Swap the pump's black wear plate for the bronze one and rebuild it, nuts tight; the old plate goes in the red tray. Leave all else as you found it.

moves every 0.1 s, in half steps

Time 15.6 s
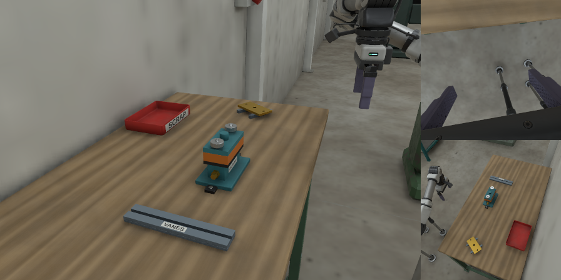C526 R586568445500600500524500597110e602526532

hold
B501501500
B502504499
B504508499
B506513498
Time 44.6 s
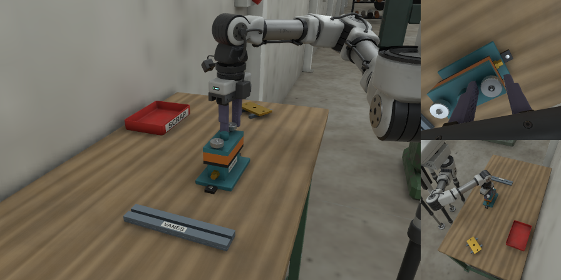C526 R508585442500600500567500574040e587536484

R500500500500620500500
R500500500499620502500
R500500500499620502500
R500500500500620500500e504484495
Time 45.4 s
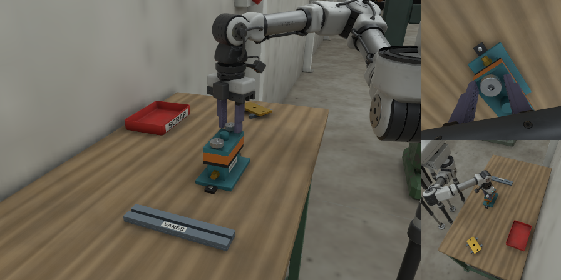C526 R508585442500600500567500425040e590526481

R500500500500618500500e501496498
R500500500500620500500e498510504
R500500500500620500500e501496498
R500500500500620500500e501506503
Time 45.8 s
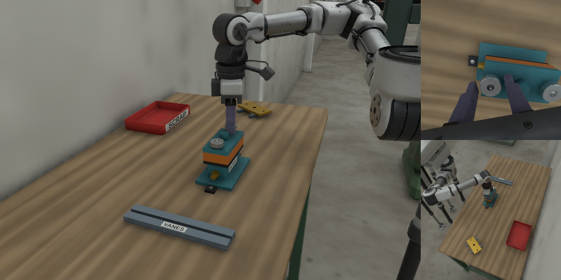C526 R508585442500600500490500401040e590526482

R500500500500620500500e501496498
R500500500500620500500e497510503
R500500500501620498500e500496500
R500500500500620500500e497504501
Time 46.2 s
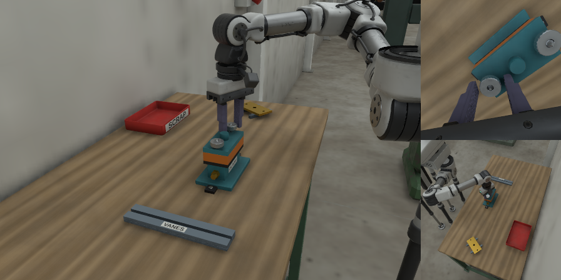C526 R508585442500600500419500441040e590526482

R500500500500620500500e501496498
R500500500500620500500e500498500
R500500500498620499500e503496499
R500500500500620500500e502484495
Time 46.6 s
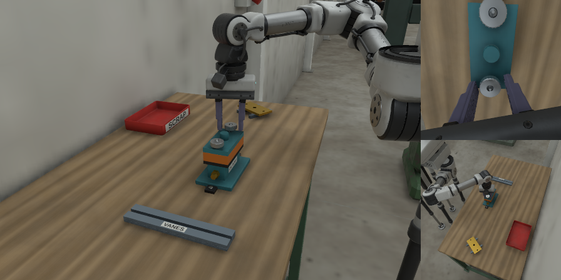C526 R508585442500600500402500521040e590526481

R500500500500594500500
R500498500500550500500
hold
R500500500
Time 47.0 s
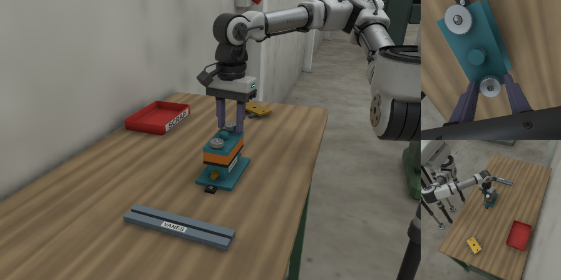C526 R508585442500600500414500551040e590522480

R500500500500500500460
hold
hold
hold
hold
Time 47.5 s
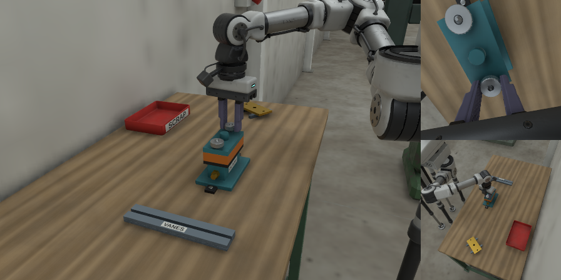C526 R508585442500600500414500551028e591522480

hold
R498500499500474500500
R498500499500430500500
R498500499500394500500
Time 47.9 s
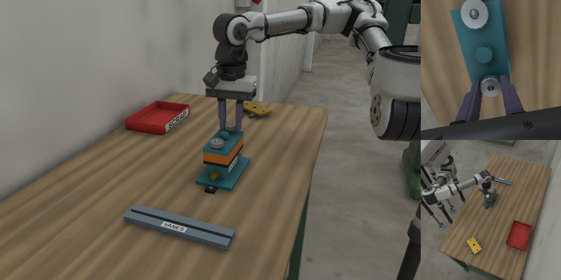C526 R508585442500600500403500524028e590524481

R498500499500380500500
R500500500500380500500
R500500500500380500500e489552515
R498500499500378500500
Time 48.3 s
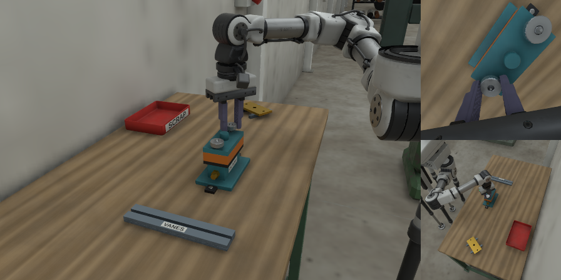C526 R508585442500600500417500444028e588534484

R498500499500378500500
R498500499500380500500e493526506
R498500499500380500500e499506502
R498500499499380502500e500504500
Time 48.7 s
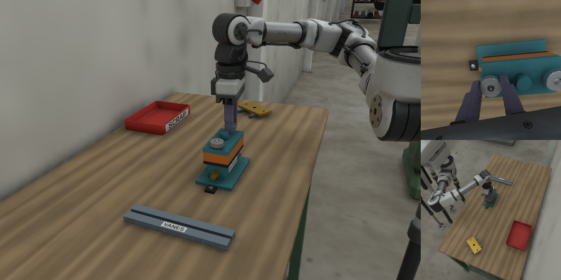C526 R508585442500600500487500401028e586540485

R498500499499380502500e501494498
R498500499500380500500
R498500499500380500500e497504501
R498500499499380502500e503498499
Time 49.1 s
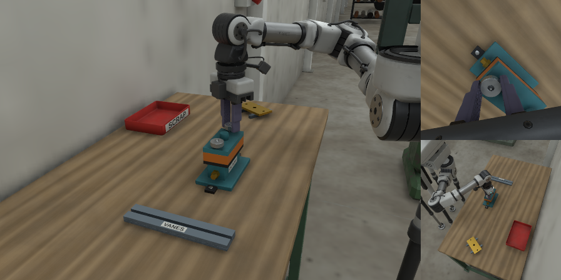C526 R508584442500600500565500424028e586540485

R498500499499380502500e503498499
R498500499500380500500e503492499
R498500499500380500500
R498500499500380500500e499504502
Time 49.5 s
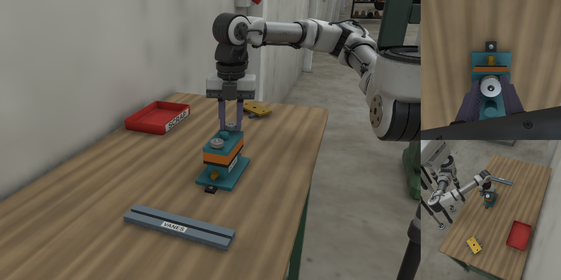C526 R508584442500600500600500497028e586540485

R498500499500380500500e502498501
R498500499500380500500e500498500
R498500499500380500500e503492499
R498500499500380500500e502500501
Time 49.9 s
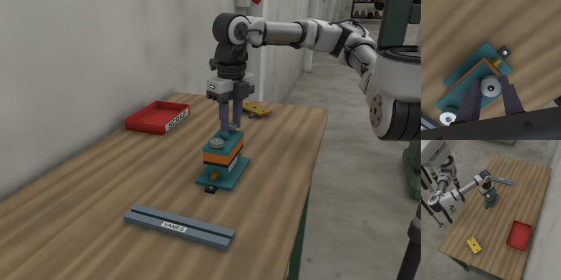C526 R508584442500600500569500572028e587540485

R500500500500380500500e500502500
R500500500500380500500e500502500
R500500500500380500500
R500500500500404500500
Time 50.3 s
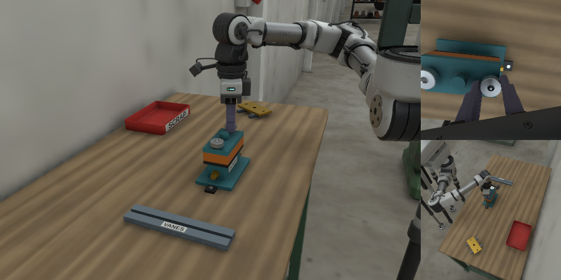C526 R508584442500600500503500600028e586540485

R500500500500450500500
R500500500500486500500
hold
hold
R500500500500500500511
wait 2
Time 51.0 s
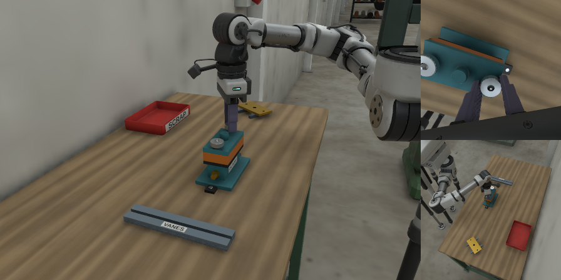C526 R508584442500600500481500598028e586543486

hold
hold
hold
R500500500500524500500
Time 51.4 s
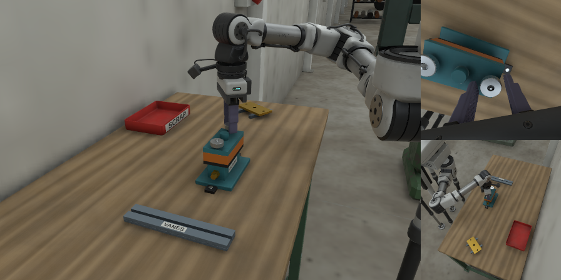C526 R508584442500600500482500598039e586543486

R500500500500566500500e509470495
R500500500500600500500
R500500500500612500500
R500500500500614500500
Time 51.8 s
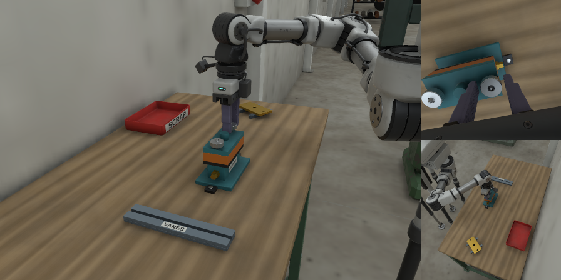C526 R508584442500600500547500588039e587536485

R500500500500616500500
R500500500500616500500
R500500500500616500500
R500500500500614500500e508466488
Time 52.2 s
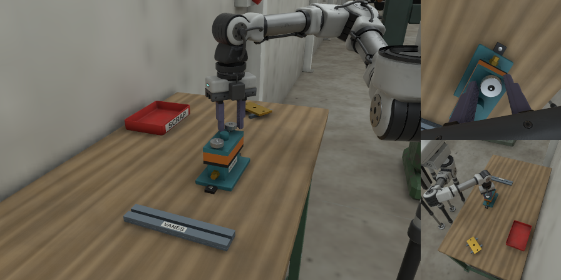C526 R508584442500600501596500527039e589528482

R500500500499614502500e507486494
R500500500499614502500e503500499
R500500500500616500500e499504502
R500500500500616500500e497504501
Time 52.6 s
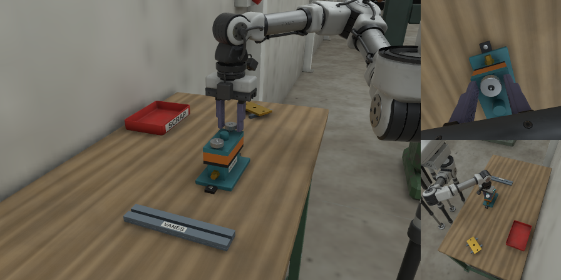C526 R508584442500600500586500449039e590526481

R500500500500614500500e499506502
R500500500500614500500e501494498
R500500500500616500500e500500500
R500500500500616500500e501494498
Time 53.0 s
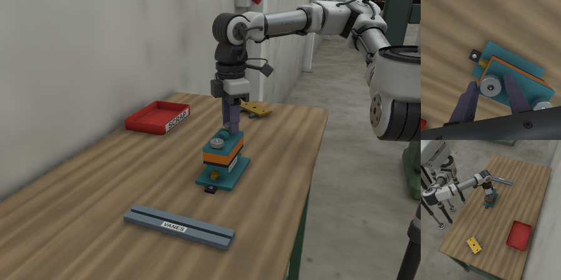C526 R508584442500600500523500403039e590526481

R500500500500614500500e498508504
R500500500500614500500
R500500500500614500500e500502500
R500500500500616500500e501498498
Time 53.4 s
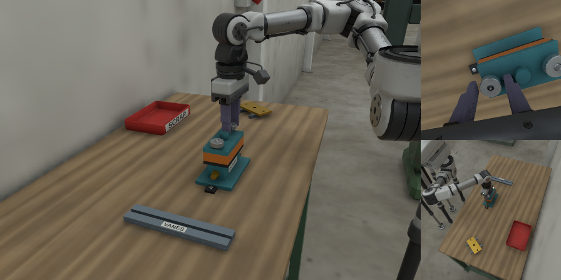C526 R508584442500600500447500415039e590525481

R498500499500616500500e498514505
R500500500500592500500e498508504
R500500500500548500500
hold
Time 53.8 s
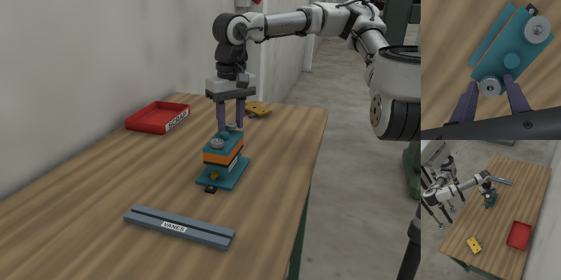C526 R508584442500600500412500453039e590527482

hold
R500500500500500500461
hold
hold
hold
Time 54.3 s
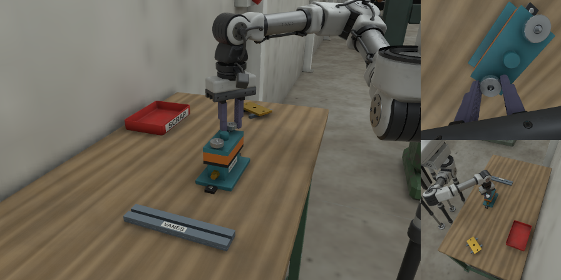C526 R508584442500600500411500453029e590526482

hold
hold
R498500499500476500500
R498500499500432500500
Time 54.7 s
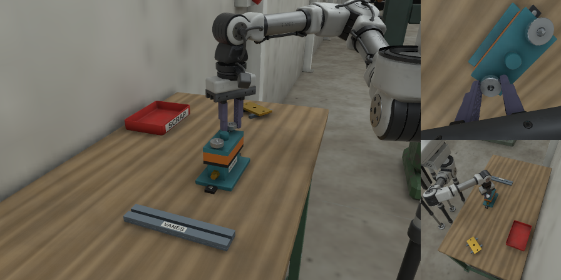C526 R508584442500600500417500444029e589527482

R498500499500398500500
R498498499500386500500
R500498500500384500500
R500498500500384500500
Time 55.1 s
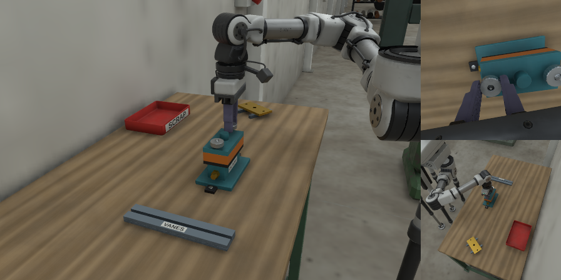C526 R508584442500600500481500402029e588535484

R500498500500384500500
R498498499500384500500e498512504
R498498499500384500500
R500498500500386500500e503492499
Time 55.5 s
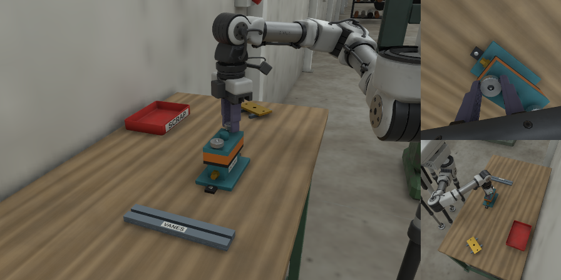C526 R508584442500600500558500418029e586539485

R500498500500386500500e503494499
R500496500500384500500
R500496500500384500500e498500499
R500496500500386500500e500498500
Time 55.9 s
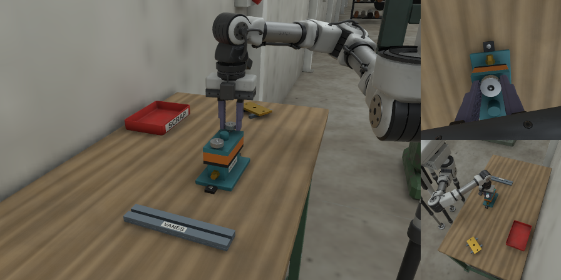C526 R508584442500600500599500485029e586540485

R498496499500386500500e503482497
R498496499500384500500e503492499
R500496500500384500500
R500496500500384500500e500500500
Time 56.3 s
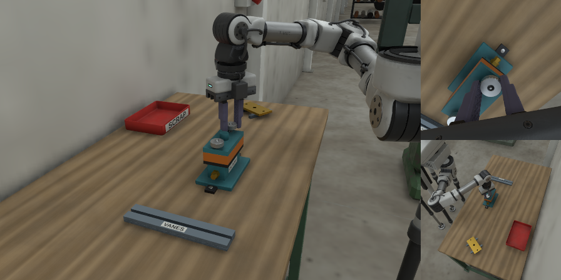C526 R508584442500600500580500560029e587540485

R498494499500386500500e502496501
R498494499500386500500e501486498
R500498500500384500500e501494498
R500500500500384500500
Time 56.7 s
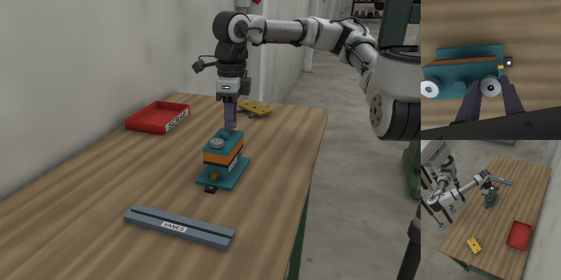C526 R508584442500600500512500599029e587538485

R500500500500410500500
R500500500500452500500
hold
R500500500
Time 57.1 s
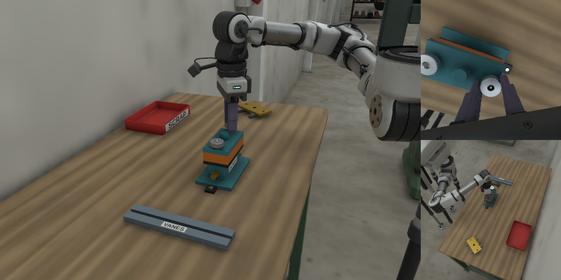C526 R508583442500600500480500598029e586542486

hold
R500498500500502500500
R500486500500516500500
R500470500500534500500
R504452506500560500500
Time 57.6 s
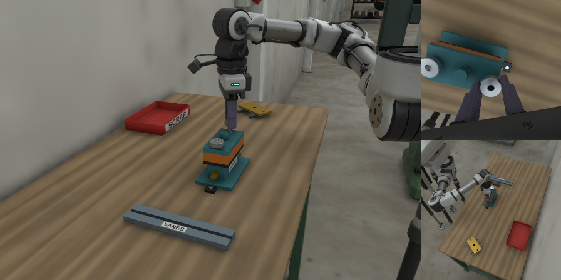C526 R508581442500600500492500600029e586539485

R511444516500582500500
R527460543500600500500e557448484
R542484567498608499500e582460482
R553504583498610499500
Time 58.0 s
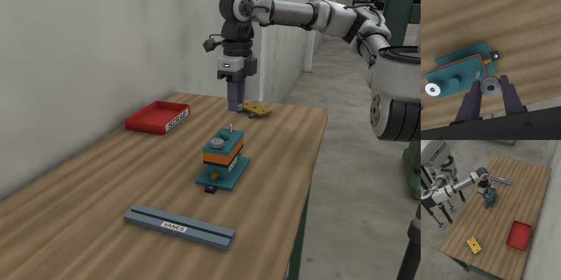C526 R513573450500600500554500584029e596530482

R552514585500612500500
R551526582501612498500
R548538578500612500500
R543554570500612500500
